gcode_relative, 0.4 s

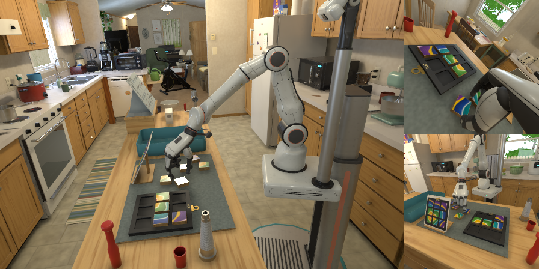R 581 163 65, -1 0 -100, 80 61 -1, 38, tips 21 25 177, 21 107 178, 9 62 105, -14 57 94, -30 55 84. Base. Camera 264 1161 694, 18 -91 -38, -98 -18 -5

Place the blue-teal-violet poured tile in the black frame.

G91 G1 X-2.3 Y3.1 Z-10.8 A0.0 B0.0 C0.0 S38.3
